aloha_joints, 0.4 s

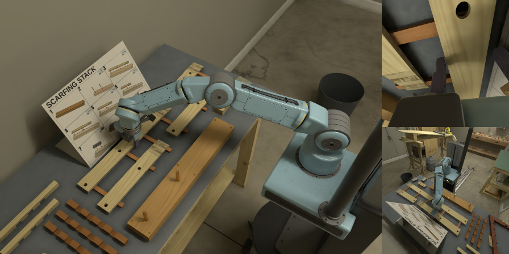R joints -20 69 20 48 -43 78 -75, 682 321 28, 0 0 -100, 100 -2 0, 67. Torso joints 530. Base. Camera 27 914 1167, 35 -53 -77, -83 -55 0
[-0.353, 1.198, 0.353, 0.829, -0.749, 1.369, -1.306, 0.93, 0.530, 0.000, 0.000, 0.000]

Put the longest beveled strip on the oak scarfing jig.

[-0.354, 1.201, 0.352, 0.827, -0.749, 1.367, -1.305, 0.93, 0.530, 0.000, 0.000, 0.000]
